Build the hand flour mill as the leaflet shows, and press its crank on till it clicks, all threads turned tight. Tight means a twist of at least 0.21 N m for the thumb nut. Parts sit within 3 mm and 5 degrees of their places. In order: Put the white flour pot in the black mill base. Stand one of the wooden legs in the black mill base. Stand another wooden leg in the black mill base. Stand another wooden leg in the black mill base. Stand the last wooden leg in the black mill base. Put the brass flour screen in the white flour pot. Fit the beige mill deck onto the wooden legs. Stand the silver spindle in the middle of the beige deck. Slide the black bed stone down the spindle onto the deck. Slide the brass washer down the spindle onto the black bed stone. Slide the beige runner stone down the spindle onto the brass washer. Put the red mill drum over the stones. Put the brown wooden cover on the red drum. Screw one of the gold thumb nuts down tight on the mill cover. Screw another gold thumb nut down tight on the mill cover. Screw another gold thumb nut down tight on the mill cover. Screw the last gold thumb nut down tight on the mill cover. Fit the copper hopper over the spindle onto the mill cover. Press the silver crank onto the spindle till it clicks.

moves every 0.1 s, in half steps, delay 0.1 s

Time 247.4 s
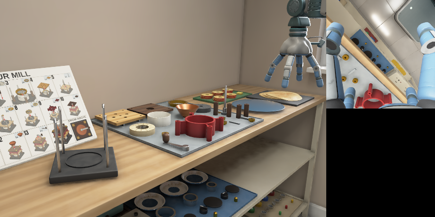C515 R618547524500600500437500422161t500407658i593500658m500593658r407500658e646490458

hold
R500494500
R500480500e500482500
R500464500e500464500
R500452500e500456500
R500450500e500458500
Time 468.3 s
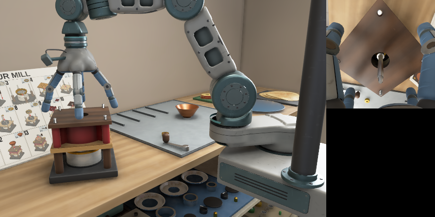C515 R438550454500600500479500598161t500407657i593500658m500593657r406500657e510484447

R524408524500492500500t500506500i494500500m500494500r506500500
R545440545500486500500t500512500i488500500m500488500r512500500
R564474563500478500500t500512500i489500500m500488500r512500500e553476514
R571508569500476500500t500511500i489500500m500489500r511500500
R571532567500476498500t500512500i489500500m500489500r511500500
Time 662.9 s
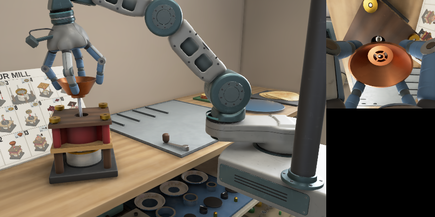C515 R438536455512598517492484598093t500445656i556500657m500557657r444500657e496494455

R500498500i496502500m497492499r510502499
Rt500502501i495502500m497492500r508502500
Ri494502500m497493500r507502500
Ri494502499m497493499r507502499
Ri494502500m497493499r507502499
Ri494502500m497493499r507502499
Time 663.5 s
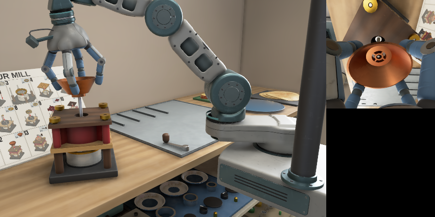C515 R438536455512598517492484598091t500446657i556500657m500556657r446500657e496494455

Ri494502499m497493499r507502499
Ri493502499m497493499r507502499
R502498500i493502499m497493499r507502499
R502498500502500500500i494502500m497493499r507502499
R502498500502500502500i494502500m498493499r507502499
Ri494502500m498493499r507502499
Ri493502500m498493500r506502500
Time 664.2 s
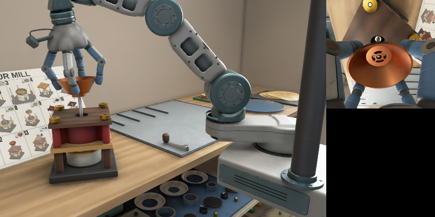C515 R438536455511598517492483598091t500446657i556500657m500556657r446500657e497493455

R502498500502500500500i493502500m498493500r506502500
R502498498502500502500i493502500m498493500r506502500
R502498500502500502500i493502499m498493499r507502499
Ri493502499m498493499r507502499
Ri493502499m498493499r507502499
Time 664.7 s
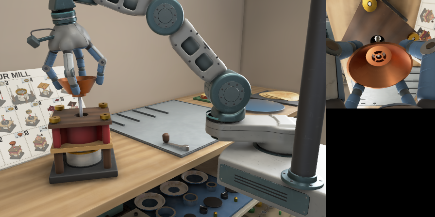C515 R438536455510598519493482598091t500446657i556500657m500556658r446500658e497493455

R500498498502500502500i493502500m498493499r506502499
Ri493502500m498493499r506502499
R502498500i493502500m498493499r506502499
Ri493502499m498494499r506502499
R502500500502500502500i493502499m498494499r506502499
